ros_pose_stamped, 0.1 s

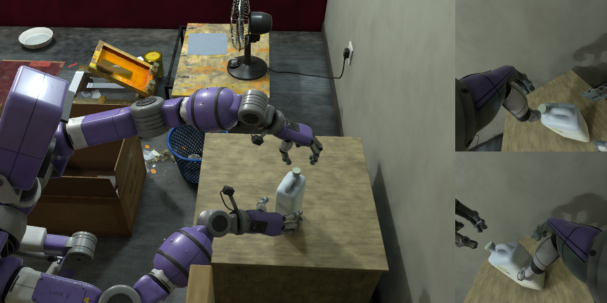R 821 108 666, 41 79 -45, 89 -46 0, 85, tips 15 -3 124, 21 97 126, 4 97 125, -12 98 122. L 868 206 755, 15 1 -99, -99 -5 -15, 48, tips 15 -15 124, 23 -78 125, 6 -78 125, -10 -40 66. Camera 731 -647 1660, -5 69 -72, 100 6 -1
right_pose: {position: {x: 0.8213, y: 0.1078, z: 0.6663}, orientation: {x: -0.727, y: -0.444, z: -0.447, w: 0.273}}
right_gripper: {position: 0.0849}
right_thumb: {thumb_x: 0.0151, thumb_y: -0.0031, thumb_z: 0.1242}
right_index: {index_x: 0.0210, index_y: 0.0965, index_z: 0.1258}
right_middle: {middle_x: 0.0040, middle_y: 0.0972, middle_z: 0.1253}
right_ring: {ring_x: -0.0125, ring_y: 0.0975, ring_z: 0.1217}
left_pose: {position: {x: 0.8682, y: 0.2060, z: 0.7550}, orientation: {x: -0.723, y: 0.687, z: -0.053, w: 0.056}}
left_gripper: {position: 0.0483}
left_thumb: {thumb_x: 0.0146, thumb_y: -0.0152, thumb_z: 0.1241}
left_index: {index_x: 0.0235, index_y: -0.0785, index_z: 0.1252}
left_middle: {middle_x: 0.0060, middle_y: -0.0785, middle_z: 0.1248}
left_ring: {ring_x: -0.0100, ring_y: -0.0401, ring_z: 0.0661}

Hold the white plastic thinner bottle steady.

right_pose: {position: {x: 0.8244, y: 0.1110, z: 0.6598}, orientation: {x: -0.722, y: -0.436, z: -0.460, w: 0.277}}
right_gripper: {position: 0.0853}
right_thumb: {thumb_x: 0.0152, thumb_y: -0.0031, thumb_z: 0.1242}
right_middle: {middle_x: 0.0040, middle_y: 0.0973, middle_z: 0.1253}
right_ring: {ring_x: -0.0125, ring_y: 0.0974, ring_z: 0.1217}
left_pose: {position: {x: 0.8719, y: 0.2062, z: 0.7495}, orientation: {x: -0.724, y: 0.685, z: -0.056, w: 0.060}}
left_gripper: {position: 0.0486}
left_thumb: {thumb_x: 0.0146, thumb_y: -0.0149, thumb_z: 0.1241}
left_index: {index_x: 0.0232, index_y: -0.0791, index_z: 0.1252}
left_middle: {middle_x: 0.0060, middle_y: -0.0786, middle_z: 0.1249}
left_ring: {ring_x: -0.0100, ring_y: -0.0400, ring_z: 0.0662}
